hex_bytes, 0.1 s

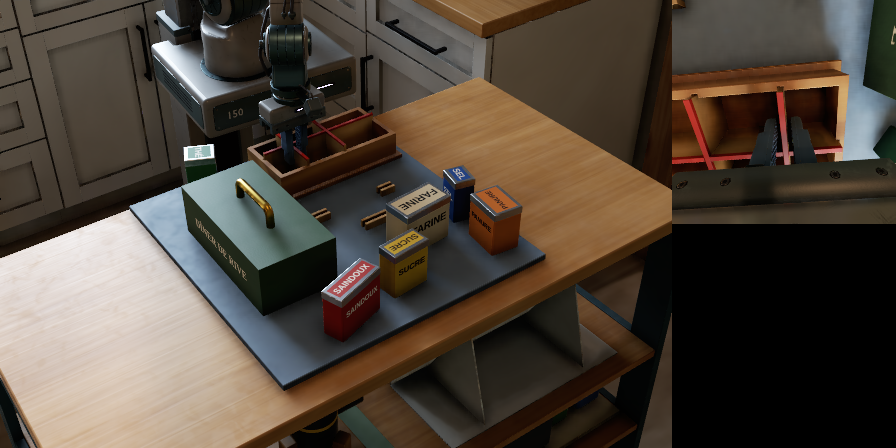R -104 952 1466, 0 100 0, -83 0 -55, 15. Base. Camera 1015, -2 60 80, 100 3 0

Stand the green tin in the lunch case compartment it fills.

8007FD7ED800800800DCF800800800
